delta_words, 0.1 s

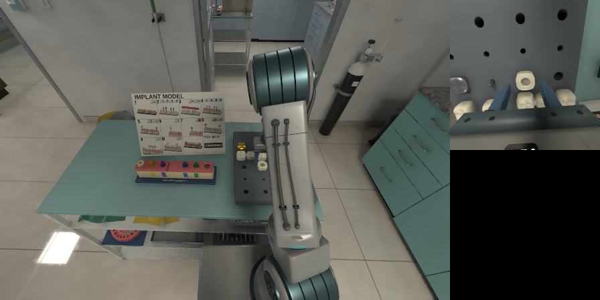R 169 646 514, 0 100 -1, -100 0 0, 56. Base. Camera 736, 0 75 66, 100 0 0

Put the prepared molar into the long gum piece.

R left 1 down 16 cw 1 B500500500
